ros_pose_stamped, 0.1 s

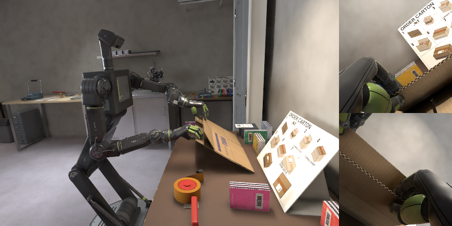R 546 -160 154, 84 3 -54, 54 8 84, 0, tips 16 46 122, 22 58 125, 4 59 124, -12 58 121, -27 57 109. L 574 10 213, 47 -2 -88, -88 3 -47, 0, tips 16 -34 123, 21 -47 124, 5 -46 124, -12 -46 122, -28 -49 109. Base. Camera 593 -1136 528, -19 95 -23, 98 18 -7
right_pose: {position: {x: 0.5463, y: -0.1605, z: 0.1540}, orientation: {x: 0.591, y: 0.649, z: 0.333, w: 0.343}}
right_gripper: {position: 0.0000}
right_thumb: {thumb_x: 0.0160, thumb_y: 0.0463, thumb_z: 0.1223}
right_index: {index_x: 0.0219, index_y: 0.0584, index_z: 0.1250}
right_middle: {middle_x: 0.0036, middle_y: 0.0588, middle_z: 0.1237}
right_ring: {ring_x: -0.0122, ring_y: 0.0585, ring_z: 0.1208}
right_little: {little_x: -0.0271, little_y: 0.0571, little_z: 0.1092}
left_pose: {position: {x: 0.5745, y: 0.0098, z: 0.2130}, orientation: {x: -0.674, y: 0.699, z: -0.173, w: 0.166}}
left_gripper: {position: 0.0000}
left_thumb: {thumb_x: 0.0162, thumb_y: -0.0344, thumb_z: 0.1225}
left_index: {index_x: 0.0210, index_y: -0.0466, index_z: 0.1243}
left_middle: {middle_x: 0.0046, middle_y: -0.0462, middle_z: 0.1244}
left_ring: {ring_x: -0.0123, ring_y: -0.0463, ring_z: 0.1219}
left_little: {little_x: -0.0276, little_y: -0.0489, little_z: 0.1092}
base: {forward: 0.0000, left: 0.0000, turn_left: 0.000}

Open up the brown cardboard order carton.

right_pose: {position: {x: 0.5425, y: -0.1625, z: 0.1841}, orientation: {x: 0.549, y: 0.701, z: 0.293, w: 0.348}}
right_gripper: {position: 0.0004}
right_thumb: {thumb_x: 0.0213, thumb_y: 0.0810, thumb_z: 0.0993}
right_index: {index_x: 0.0195, index_y: 0.0342, index_z: 0.1134}
right_middle: {middle_x: 0.0041, middle_y: 0.0520, middle_z: 0.1207}
right_ring: {ring_x: -0.0120, ring_y: 0.0557, ring_z: 0.1198}
right_little: {little_x: -0.0270, little_y: 0.0558, little_z: 0.1086}
left_pose: {position: {x: 0.5783, y: 0.0105, z: 0.2490}, orientation: {x: -0.685, y: 0.691, z: -0.166, w: 0.161}}
left_thumb: {thumb_x: 0.0192, thumb_y: -0.0696, thumb_z: 0.1044}
left_index: {index_x: 0.0175, index_y: -0.0228, index_z: 0.1102}
left_middle: {middle_x: 0.0053, middle_y: -0.0321, middle_z: 0.1152}
left_ring: {ring_x: -0.0119, ring_y: -0.0447, ring_z: 0.1211}
left_little: {little_x: -0.0278, little_y: -0.0489, little_z: 0.1092}
base: {forward: 0.0001, left: -0.0001, turn_left: 0.000}
